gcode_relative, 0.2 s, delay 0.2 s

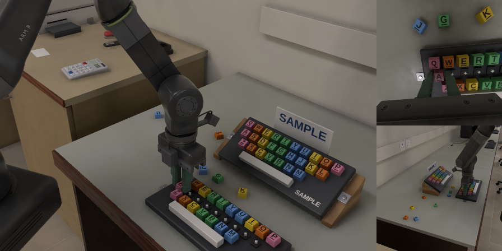R 298 -368 39, 0 0 -100, -45 -89 0, 24. Base. Camera -381 -640 654, 79 30 -53, 35 -94 0

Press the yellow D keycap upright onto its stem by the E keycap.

G91 G1 X14.3 Y4.8 Z12.5 A0.1 B0.0 C2.5 S30.3
